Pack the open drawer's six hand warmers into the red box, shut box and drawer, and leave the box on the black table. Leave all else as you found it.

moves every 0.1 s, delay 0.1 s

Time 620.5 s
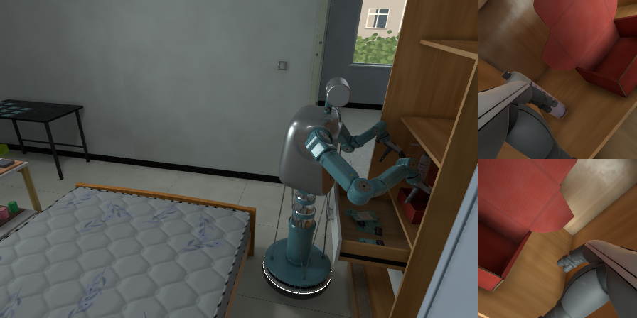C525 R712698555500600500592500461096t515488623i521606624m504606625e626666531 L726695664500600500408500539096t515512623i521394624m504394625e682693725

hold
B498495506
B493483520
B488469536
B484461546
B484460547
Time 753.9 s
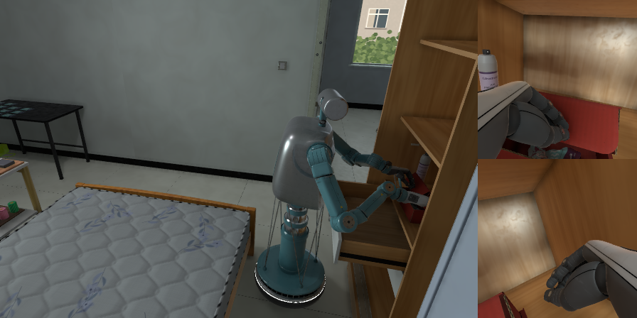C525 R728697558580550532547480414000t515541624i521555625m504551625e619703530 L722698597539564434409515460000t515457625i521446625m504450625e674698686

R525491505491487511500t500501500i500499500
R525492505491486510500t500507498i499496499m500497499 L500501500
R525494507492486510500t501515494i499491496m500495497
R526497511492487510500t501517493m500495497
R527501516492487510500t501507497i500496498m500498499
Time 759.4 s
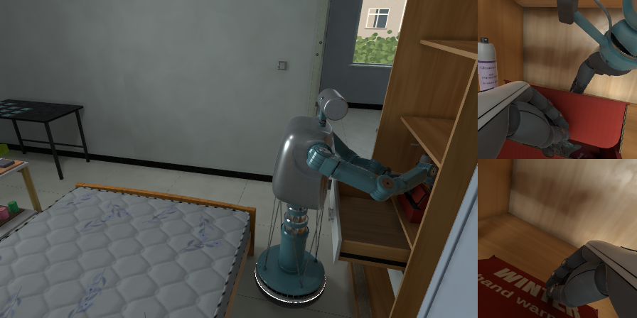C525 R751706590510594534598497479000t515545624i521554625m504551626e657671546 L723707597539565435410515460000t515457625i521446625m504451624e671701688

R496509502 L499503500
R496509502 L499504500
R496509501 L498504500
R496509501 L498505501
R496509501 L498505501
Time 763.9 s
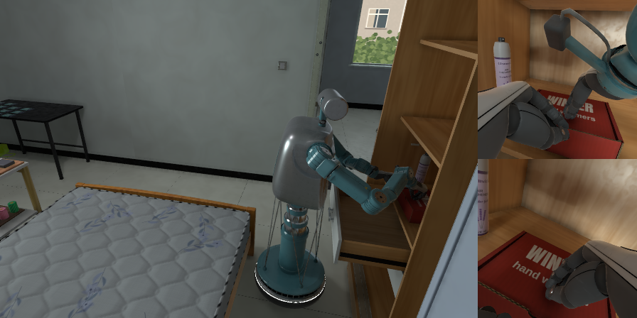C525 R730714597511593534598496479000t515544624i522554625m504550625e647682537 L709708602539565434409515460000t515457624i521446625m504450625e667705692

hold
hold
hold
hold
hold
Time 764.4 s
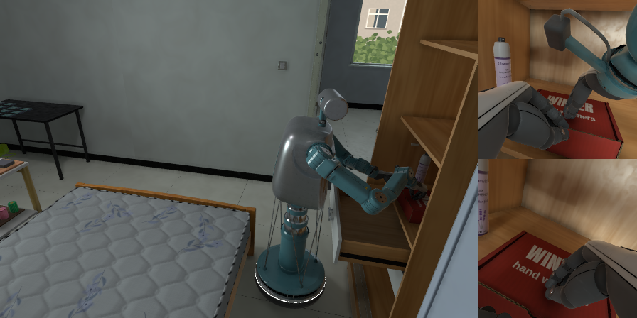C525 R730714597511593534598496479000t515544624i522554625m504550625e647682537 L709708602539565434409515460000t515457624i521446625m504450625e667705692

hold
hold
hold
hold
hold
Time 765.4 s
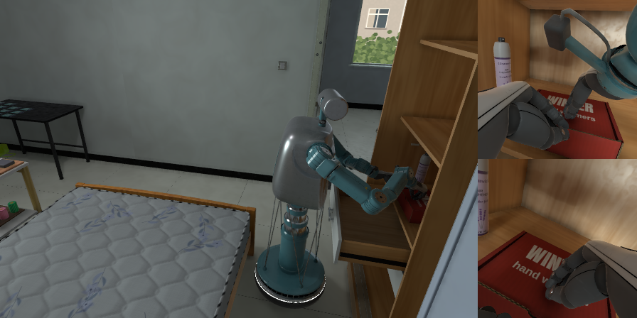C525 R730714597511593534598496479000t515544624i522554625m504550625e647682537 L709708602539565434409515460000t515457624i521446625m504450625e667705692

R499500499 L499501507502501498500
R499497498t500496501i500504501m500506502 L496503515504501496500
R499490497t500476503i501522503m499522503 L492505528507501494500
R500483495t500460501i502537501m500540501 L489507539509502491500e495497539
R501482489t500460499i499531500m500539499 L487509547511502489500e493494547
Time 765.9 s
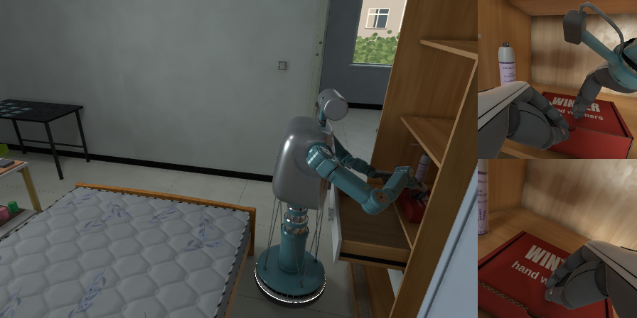C525 R730712596511593534598496479018t515532626i522566627m504563627e647681535 L707709611543566439410524463000t515457624i521446625m504450625e666705704

R501486483i498523498 L485511549512502489500e489492548
R503491476 L481515546513501490500e484493545
R504494471500501501500 L477518544513501492500e481493540
R504497468i500501499 L474520542512500493500e479493537
R504497468 L472522541512500493500e478493533
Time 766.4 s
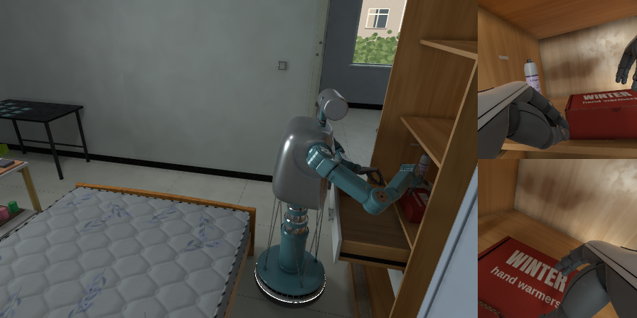C525 R731706584511593534598497478083t515498624i521596626m504596626e644677529 L697717637554570453416547474000t515457624i521446625m504450625e657701727

R505496468 L471522540512500494500
R505497467 L471522539512500494500
R505498468500500501500 L469520537511501495500
R504500471499501501500 L465517534510501497500
R503505478 L460512531508501499500e480490519
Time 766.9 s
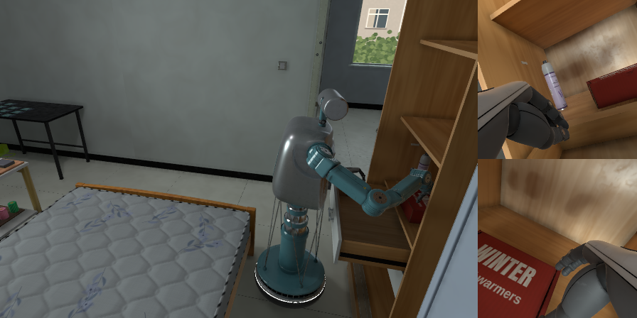C525 R733704567510593534598498478083t515498624i521595625m504596626e640675523 L681728658561572467422561487000t515457624i521446625m504450625e644696742

R502511485 L455509528507502500500e481491516
R502519492500500501500 L454508526506502501500e479492515
R501525499500501501500 L453507525506502501500e478493513
R500528503 L453507525506502501500e479493511
R501527503 L455508524506502501500e481495508
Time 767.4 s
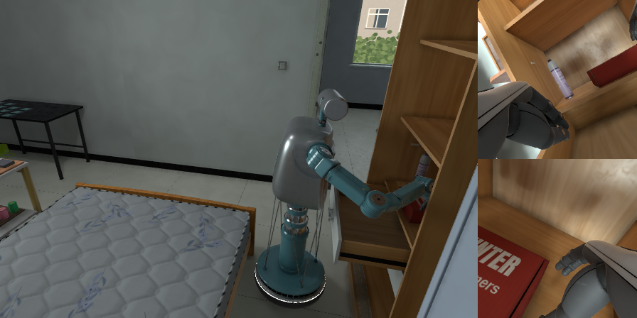C525 R734713562509594534597499477083t515498624i521595625m504596626e638678523 L657732673560576474421562497000t515457624i521446625m504450625e633691750

R501525503 L462513520505501501500
R501523502500500501500 L472519515503501501500
R500517501 L484527510502501501500e487504499
R500511501 L493532505
R500505501 L499533502
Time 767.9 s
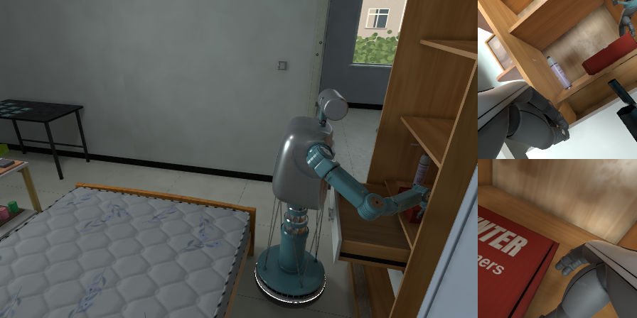C525 R734725563508594534597500477083t515498624i521595625m504596626e638682526 L642743682559578478421561503000t515457624i521446625m504450625e626693751

L503530500
L510522497
L517513494
R500500500 L526506491500500500500
L535502487
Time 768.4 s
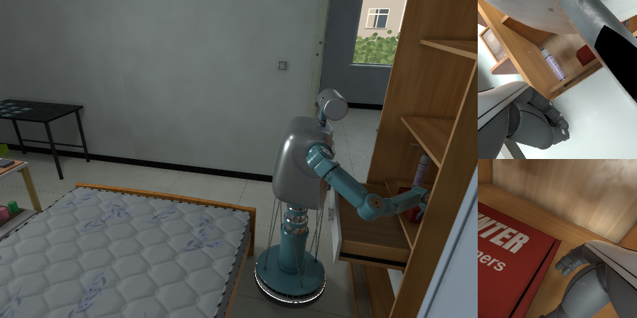C525 R734726563508594534597500477083t515498624i521595625m504596626e638683526 L647754681559578478421561503000t515457624i521446625m504451625e628696747

L545500483500501499500i500501500
L551500479500502498500e523501493
L553499478499502498500e525502491
L553499478i500502499e524502490
L553499479500502498500e522502489
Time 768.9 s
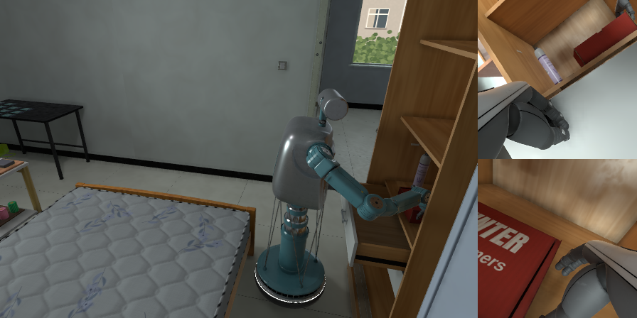C525 R734726563508594534597500477083t515498624i521595625m504596626e638683526 L670755671560576476422562504000t515457624i521446625m504453624e639697744

L553499478500502498500e522502487
L553499478499502498500e522503486
L553499479e522503484
L552499480500501499500e522502483
L549499480500502498500e521502482
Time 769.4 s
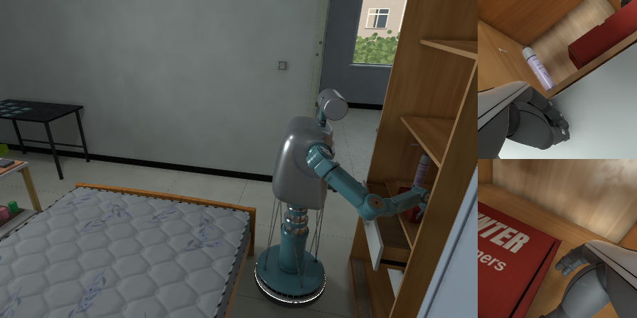C525 R734726563508594534597500477083t515498624i521595625m504596626e638682526 L697755660562575475424565505000t515457624i521446625m504453624e650699736

L543499483
L535500487
L527500490
L521500493
L515500496
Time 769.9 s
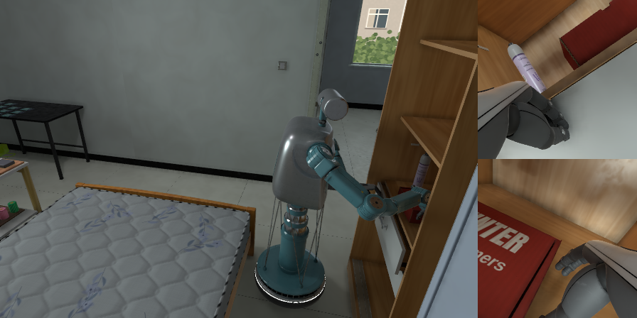C525 R734726563508594534597500477083t515498624i521595625m504596626e638682526 L716755653562573474425566506000t515457624i521446625m504452624e656700729

L510500497
hold
L501500499
hold
hold
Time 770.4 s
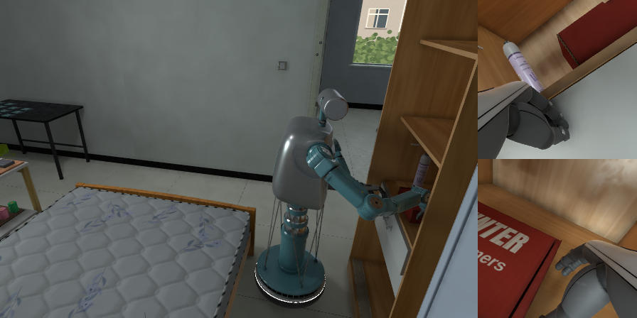C525 R734726563508594534597500477083t515498624i521595625m504596626e638682526 L720755652562573473425566506000t515457624i521446625m504452624e657700728

hold
L501500500
hold
L503500499
L505500499
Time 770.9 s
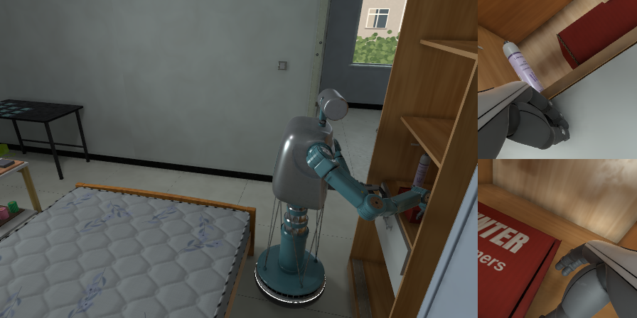C525 R734726563508594534597500477083t515498624i521595625m504596626e638682526 L720755652562574473425566506000t515457624i521446625m504452624e657700728

L506500499
L506500499
L506500498
L507500498
L507500498
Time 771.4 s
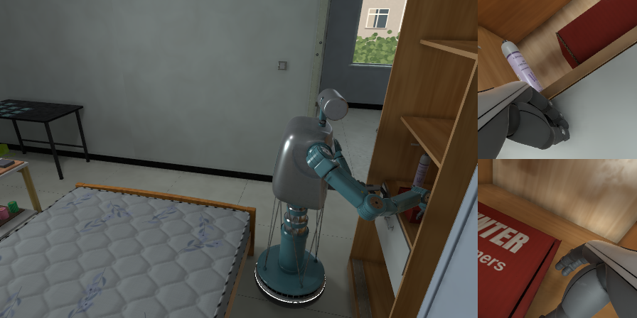C525 R734726563508594534597500477083t515498624i521595625m504596626e638682526 L722755651562574474425566506000t515457624i521446625m504452624e658700727

L507500499
L506500499e505498497
L506500498
L506501498
L507501498
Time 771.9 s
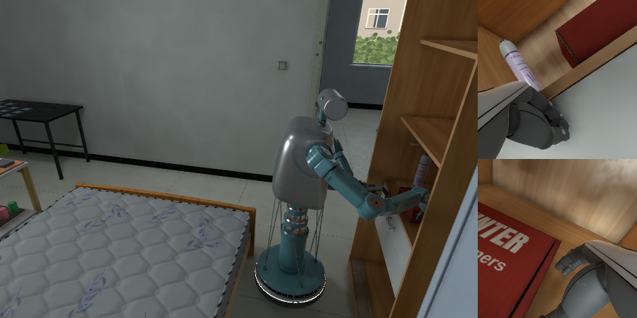C525 R734725563508594534597500477083t515498624i521595625m504596626e638682526 L724754651563573474425566506000t515458624i521447625m504454623e660700726

L508501498
L501501500t500496498
hold
hold
hold
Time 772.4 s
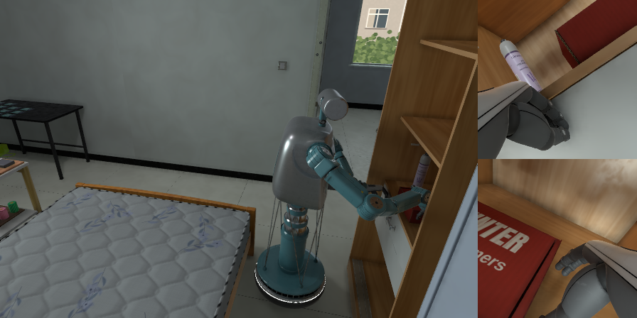C525 R734726563508594534597500477083t515498624i521595625m504596626e638682526 L724754651563573474425566506000t515458624i521447625m504454623e659700726

L502501499t500496499
hold
hold
hold
hold
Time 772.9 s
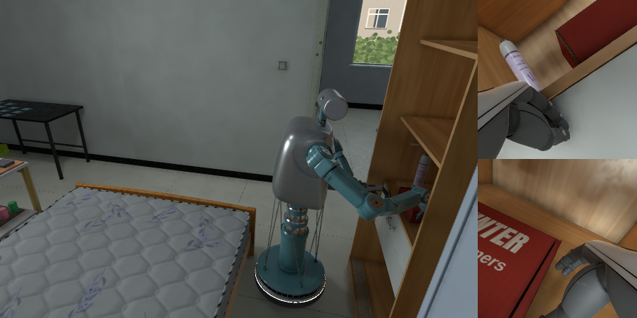C525 R734725563508594534597500477083t515498624i521595625m504596626e638682526 L724754651563573474425566506000t516458624i521447625m504454623e659700726

Lm499497502
hold
hold
Lm500497501
hold
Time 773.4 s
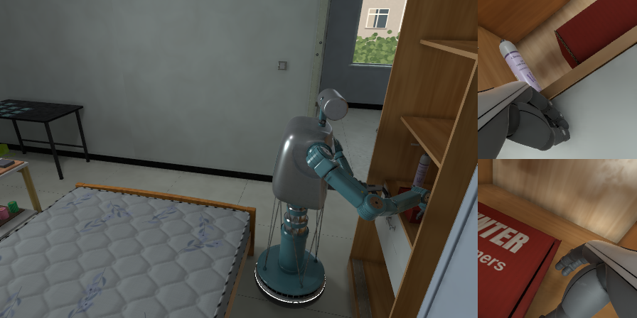C525 R734725563508594534597500477083t515498624i521595625m504596626e638682526 L724754650563573473425566506000t515458624i521447625m504453624e659700726

hold
hold
hold
hold
hold
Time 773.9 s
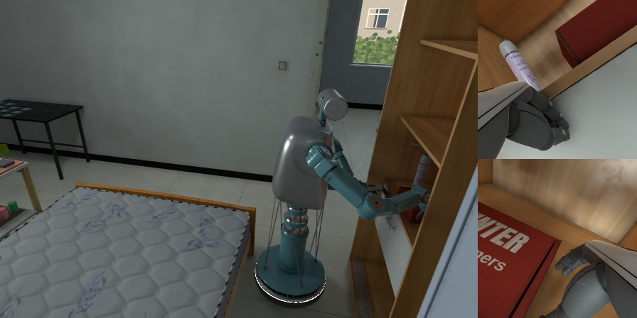C525 R734725563508594534597500477083t515498624i521595625m504596626e638682526 L724754651563573474425566506000t516458624i521447625m504454623e659700726

Le497503500
Le488509501
Le480513501
Le477515499
Le477516498
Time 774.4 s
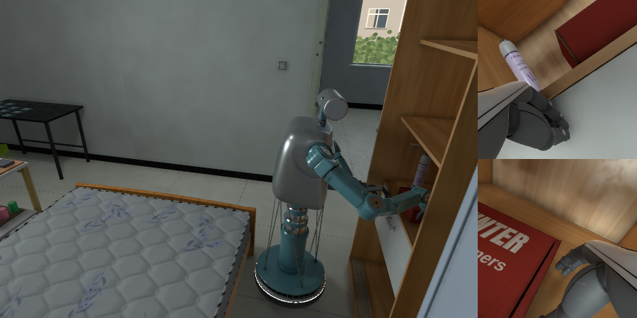C525 R734725563508594534597500477083t515498624i521595625m504596626e638682526 L724754651562574474425566506000t516458624i521447625m504454623e652704726

L502501499e476516496
Le475515494
Le475515492
Le475515490
Le475515488
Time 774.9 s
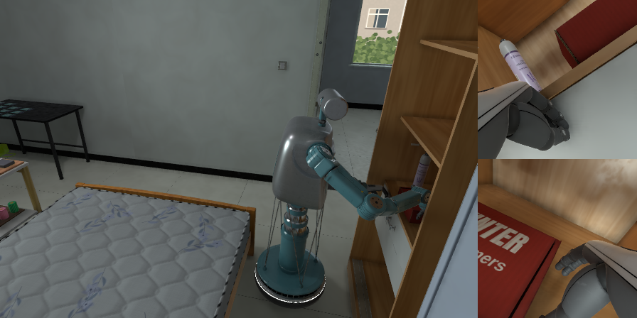C525 R734725563508594534597500477083t515498624i521595625m504596626e638682526 L724755651562574474425566506000t516458624i521447625m504454623e639713723

Le476513486
hold
Le494504495
hold
hold
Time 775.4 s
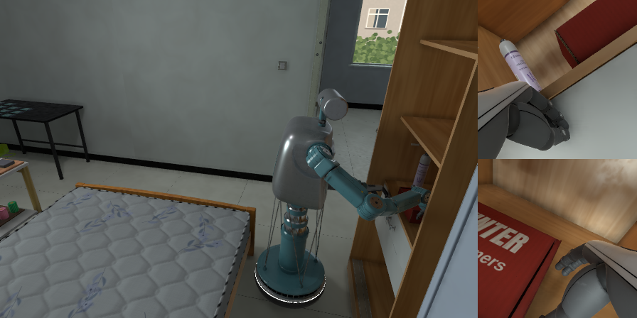C525 R734726563508594534597500477083t515498624i521595625m504596626e638683526 L724755651562574474425566506000t516458624i521447625m504453623e632716720

hold
hold
L499499500
L495497500t500497499i500501500
L490494500t500508501i501491502m499487503
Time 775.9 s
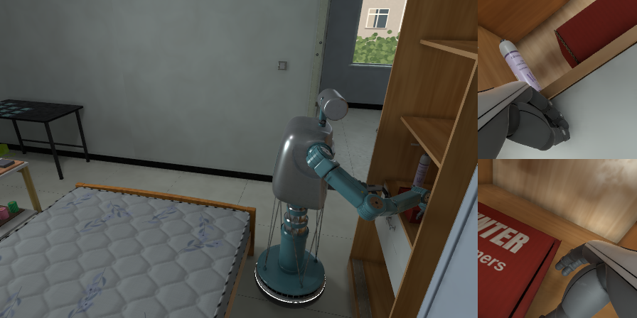C525 R734726563508594534597500477083t515498624i521595625m504596626e638683526 L724754651562574473425566506000t516457624i521447625m504452624e631716720

L486493500t500530503i500478503m499473504
L483491499t500542501i500465501m500457501
L481489499500500501500t500537499i500466499
L483483497500500503500
L486477495500501505500i500490498m501492498
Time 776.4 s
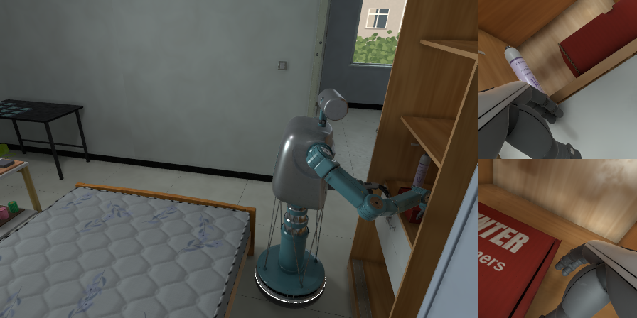C525 R734726563508594534597500477083t515498624i521595625m504596626e638683526 L715749650561574474424565506073t515497625i521410627m504409627e627715724

L489472493500501507500t500503499e510493510
L492470491499501508500e515493508
L494469490499501510500e519493504
L497468490500501511500
L504473490500502511500
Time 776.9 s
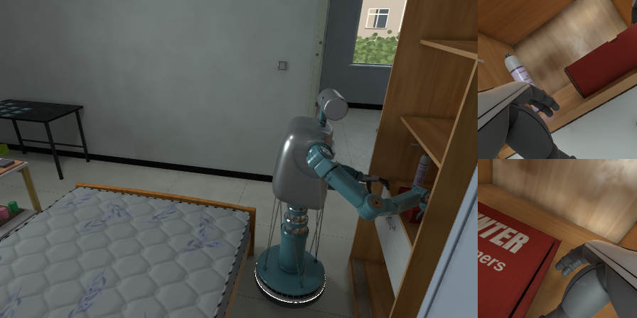C525 R734725563508594534597500477083t515498624i521595625m504596626e638682526 L710734646549582472415553507083t515502624i521404625m504404625e635712727

L510479490500502511500
L516484490500502512500
L519488491499502512500
L523492492499501512500
L526495492500501513500
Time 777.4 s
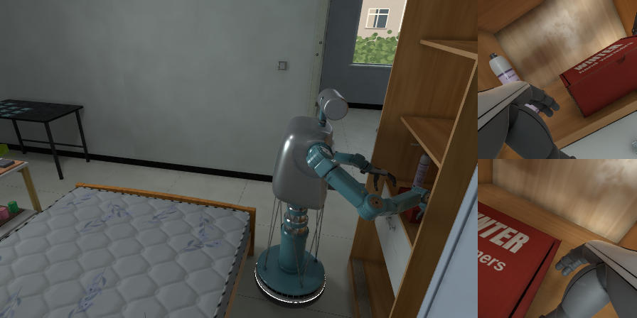C525 R734726563508594534597500477083t515498624i521595625m504596626e638682526 L716725641530591470406534510083t515502624i521404625m504404625e650709721

L528496492500502513500
L528496492499502512500
L528497492499501512500
L529498492499501511500e527486483
L529500492500501509500e525485482
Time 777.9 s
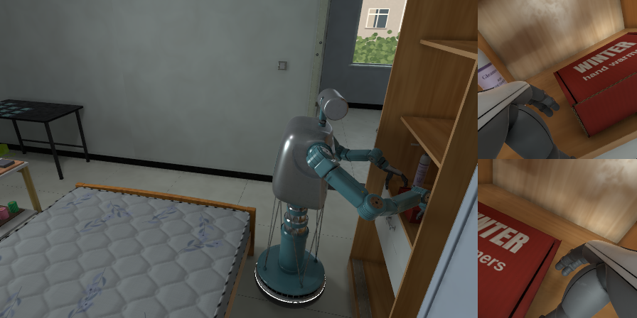C525 R734726563508594534597500477083t515498624i521595625m504596626e638682526 L730723636507595469401511512083t515502624i521404625m504404625e666702712

R500500501 L529502491500501508500
R501500503 L526503491500501505500
R501501504 L523505492500500502500
R501500504 L518506493500500501500
R500500503 L514505493
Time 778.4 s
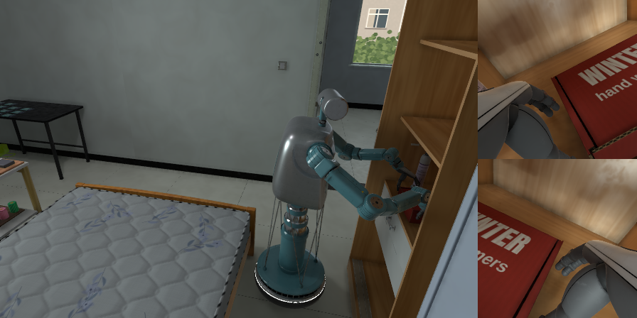C525 R735726564508594534597500477083t515498624i521595625m504596626e639683527 L744725632496595470401500514083t515502624i521404625m504404625e674697702

R500500502 L509503495
R500501502 L506502496
L503501498
hold
hold
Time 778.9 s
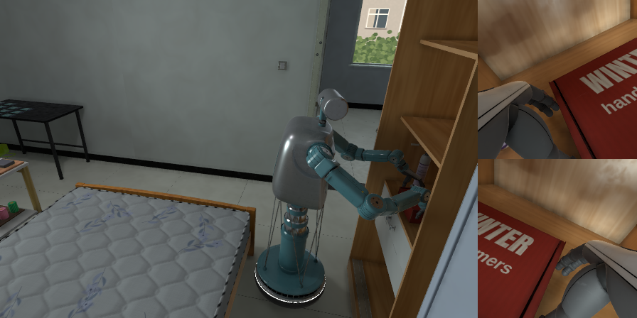C525 R735726565508594534597500477083t515498624i521595625m504596626e639683527 L748726629496595469401500514083t515502624i521404625m504404625e675696699

hold
R501500501 L500500499
R501500503 L499500497
R501500505 L499500496
R501500506i501501500 L499500495
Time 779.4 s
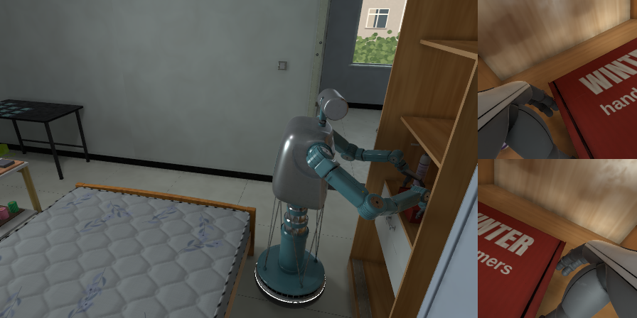C525 R735726566508594534597500477083t514498624i520595625m504596626e639683528 L747726629496595470401500514083t515502624i521404625m504404625e675696698

R501500506 L499500495
Rt502500500
L499501496
R501500505t503499501
Rt504499501i503501501 L499500496t503500501i503501500
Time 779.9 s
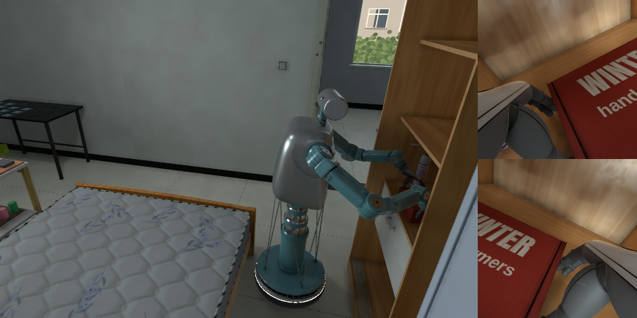C525 R735726566508594533597500476083t513498624i519596625m504596626e640683528 L747726628496595470401500513083t513502624i519404625m504404625e675696698

R501499506 L499499496
R500497506t505500500i504501500 L499497495t504500501i504501501
R500495506t503504501i502498500m500499500 L499495495
R501492506t503512502i502492501m500496500 L498492495t505500500
R500491506t503521501i501486501m500492500 L498490496t504501500i503501500
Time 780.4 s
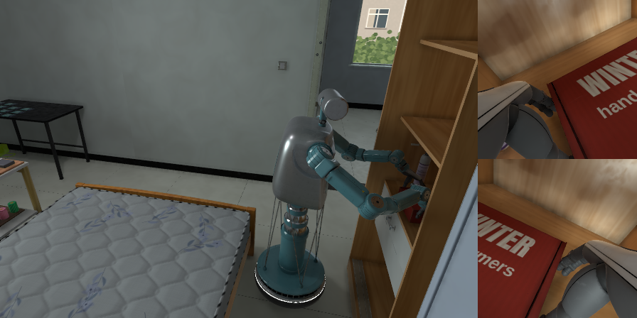C525 R735725566508594533597500476082t512499625i519596626m504595626e640682528 L747725628496595470401500513083t513502625i519404626m504404625e676696698

R500489506t504518501i502487501m500494500 L499489496t503494501i502505501m500503500
R500488505 L499488495t503487501i501509501m500505500
R500489505t502500500i503497501m500502500 L499487495t503484501i501510501m500505500
R500490506t502494499i503500500m500503500 L499489495t504488501i501508501m500502500
R501492506t502491499i503502500m500504500 L499492495t504495500i502503500m500499500
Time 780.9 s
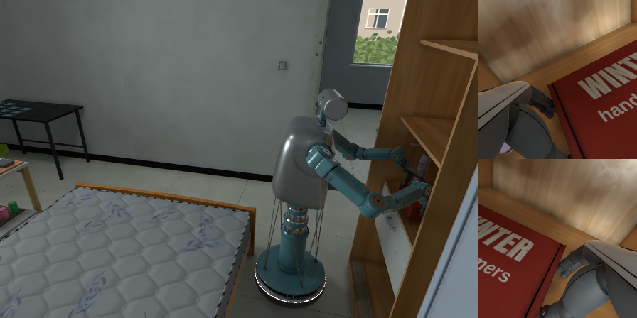C525 R735720566508594533597500476060t513514626i518588626m504590626e640681527 L747720628496595470401500513070t512494625i518409626m504409625e677694697

Rt502491500i503504500m500503500 Lt504501500i503500500m500498500
Rt502491500i503505500m500503500 Lt504503500i503499500m500497500
Rt502492500 Lt504505500i503499500
Rt503493499i503504499 Lt504505500i503498500m500498500
Rt503493499i503504499 Lt504505500
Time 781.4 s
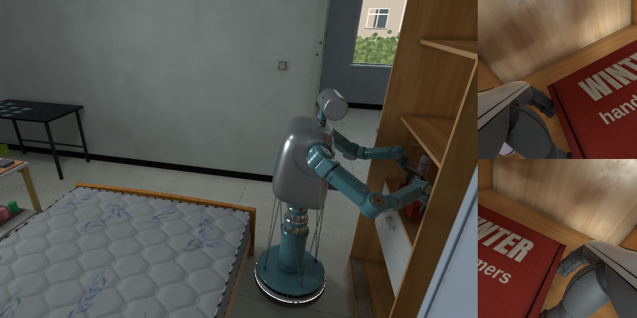C525 R735719566508594533597500476071t512507626i518590626m504594626e641680527 L747719628496595470401500513072t512494625i518408626m504406625e677694697

Rt503493499i503505499e500506504 Lt503506500i503497500m500499500
Rm500501500e499515510
Re498522516 Lm500499500
Rt503495500e498523520
Re499523522
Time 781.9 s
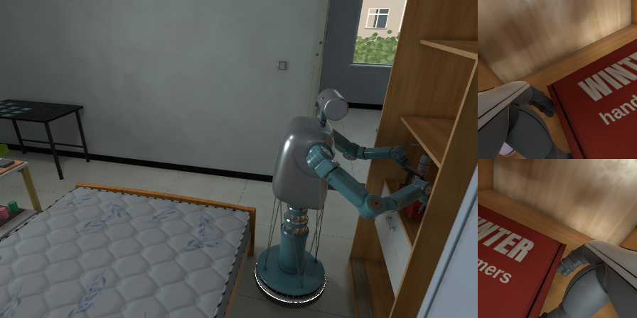C525 R735718566508594533597500476075t512504625i518592625m504595626e640688532 L747719628496595470401500513076t511497625i518408626m504405625e677694697

Re500522524 Lt504504499
Re500520526
Re501518528
Re501516530 L498498496i503497500
Re502514529
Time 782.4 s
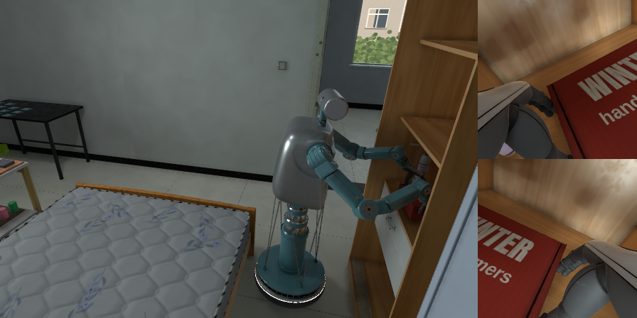C525 R735718567508594533597500476076t512503625i518592625m504595626e640698546 L747719628496595470401500513076t512497624i518408626m504405625e677694697

hold
hold
R500499504
hold
hold
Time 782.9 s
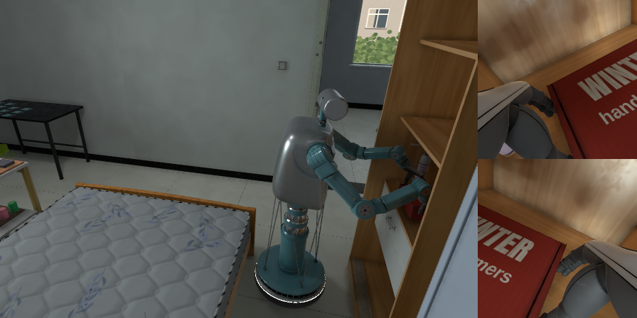C525 R735719567508594533597500476076t512503625i518592625m504595626e640700549 L747719628496595470401500513076t512497624i518407626m504405625e677694697

hold
R500499505 L498498495
R498499506 L496498495
R494498507 L491498496
R489498508 L487497497
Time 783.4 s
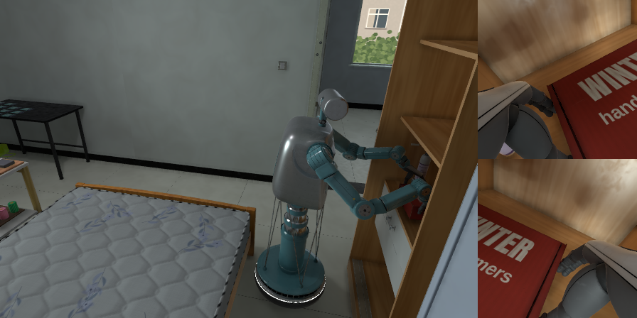C525 R734719567508594533597500476076t512503625i518592625m504595626e639700549 L747719628496595470401500513076t511497624i518407626m504405625e677694698

R482499510 L480497499
R475499511 L473497501
R468498513 L466497502
R462498514 L460497503
R459499514 L457498505
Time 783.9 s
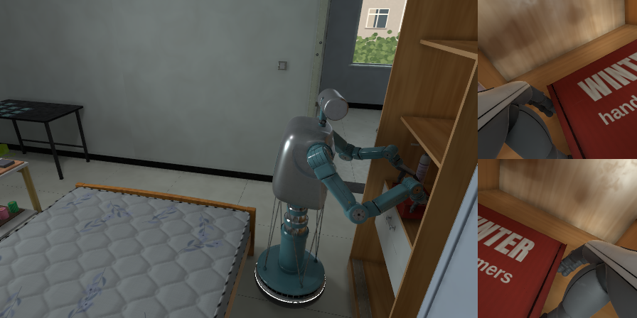C525 R722718570509594533597499476076t511503625i517592625m504595626e629708548 L734718631497595470401501513076t511497624i518407626m504405625e671700705

R458499514 L456498505
R458499514 L456497505
R458499514 L456497505
R458499515 L457498505
R458498515 L457498505
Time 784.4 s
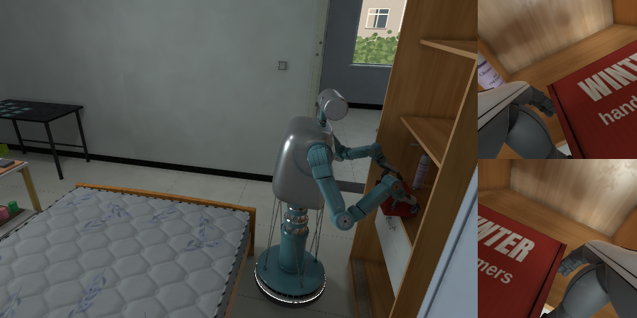C525 R700718575509594533597499475076t511503625i517592625m504595626e613715546 L712718636497595470401501512077t511497624i518407626m504405625e661705715

R460499514 L458498505
R463499513 L461498504
R470499511 L468498503
R480499509 L478498500
R489500507 L487499498
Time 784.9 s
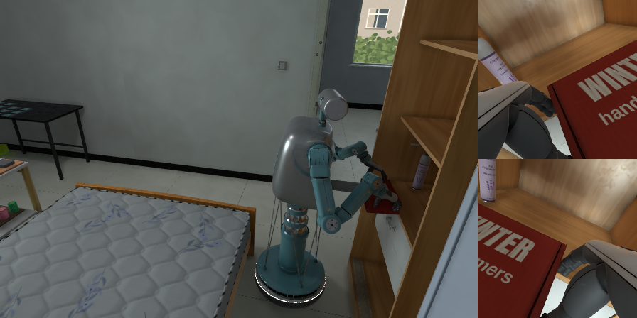C525 R682717579509594533597499476076t511503625i517592625m504595626e601718546 L694717640497595470401501513077t511497624i518407626m504405625e653708720

L494499497
hold
hold
hold
B500500501
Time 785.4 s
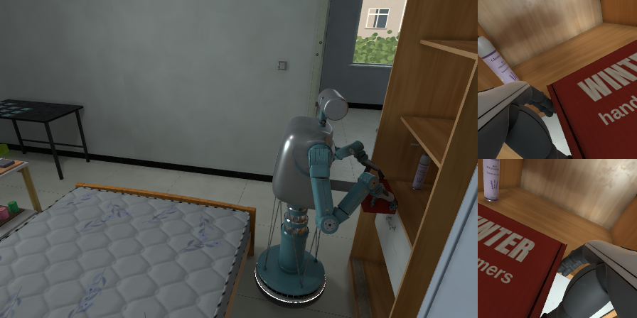C525 R680717580509594533597500476076t511503625i517592625m504595626e600718546 L692717641497595470401500513077t511497624i517407626m504405625e653708720

B500500504
B500500509
B500500515
B500500521
B500500527
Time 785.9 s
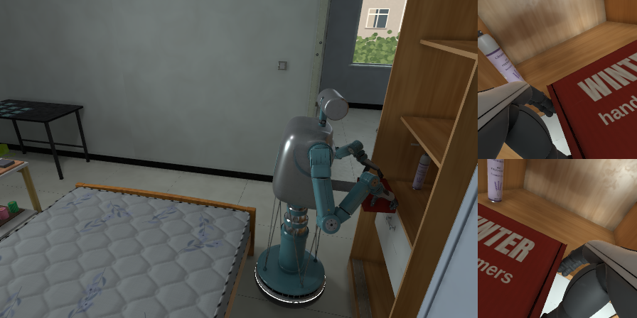C525 R682717583507594533598500479076t511503625i517592625m504595626e604718547 L692717644498595470400500509077t511497624i517407626m504405625e649708723

B500500532
B500500537
B500500542
B500500547
B500500552
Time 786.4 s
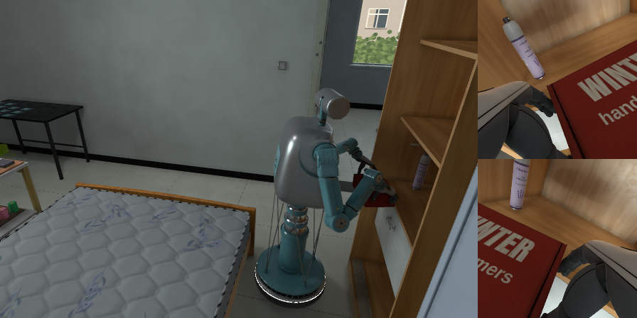C525 R688717597502594534600500493076t511503625i517592625m504595626e618718551 L689717659502595470400500495077t511497624i517407626m504405625e635708732

B500499556
B500499560
B500500564
B500500567
B500500570
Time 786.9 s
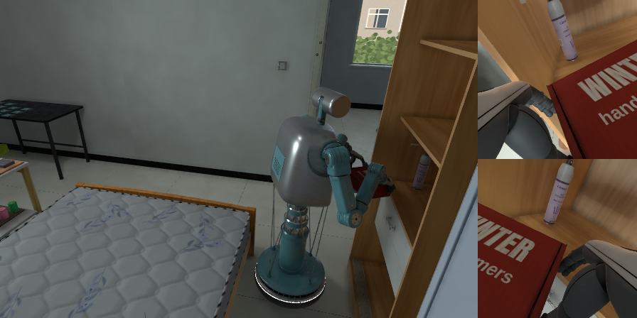C525 R694717622495594533599500517076t511503625i517592625m504595626e637718561 L681717683509595472404500472077t511497624i517407626m504405625e611708740

B500500574
B500500576
B500500578
B500500580
B500499581
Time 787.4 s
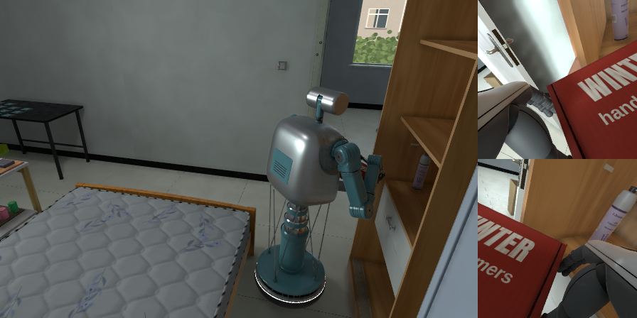C525 R694717654485594530589500545076t511503625i517592625m504595626e657718579 L663717708517595475417500445077t511497624i517407626m504405625e578708743

B500499582
B500500582
B500500583
B500500583
L503499496499501499500 B500500582
